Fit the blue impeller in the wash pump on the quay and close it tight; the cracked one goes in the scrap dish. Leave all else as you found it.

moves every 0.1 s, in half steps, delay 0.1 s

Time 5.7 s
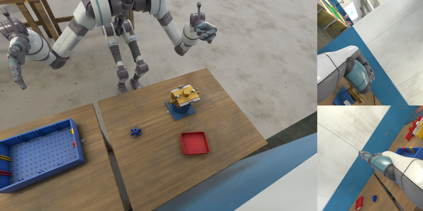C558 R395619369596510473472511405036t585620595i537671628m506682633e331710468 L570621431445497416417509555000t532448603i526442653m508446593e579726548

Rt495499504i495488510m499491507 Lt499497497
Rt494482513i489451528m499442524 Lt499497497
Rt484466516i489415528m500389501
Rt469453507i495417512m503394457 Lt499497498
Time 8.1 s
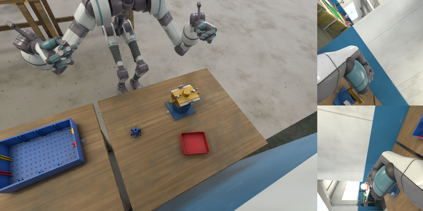C558 R431603377590461519532532411000t529555600i526560654m509554593e340708451 L570621431445497416417509554000t530448602i526442653m508446593e579726548

R577456518532458463500e529490457
R574454515536456464500e530488455
R572454511540456464500e531484453
R572458507545454465500e528484454
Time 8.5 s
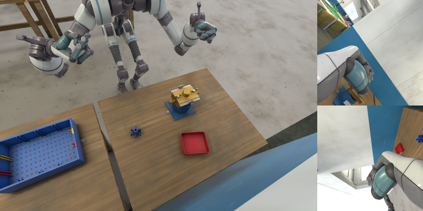C558 R446592381569434530565539435000t529554600i526560654m509554593e346705442 L570621431445497416417509554000t530448602i526442653m508446593e579726548

R574460501550454468500e529478452
R574464494553454470500e529474452
R575468488558454474500e529472452
R580476481563454477500e528468451
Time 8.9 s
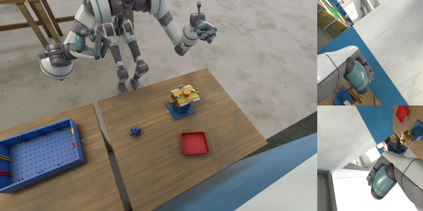C558 R460583380544412520589539475000t529554600i526560654m509554593e353701432 L570621431445497416417509554000t530448602i526442653m508446593e579726548

R585484473565454481500e527464453
R591496467569456486500e525462454
R596508463572456490500e524458456
R601522459575458495500e522456457
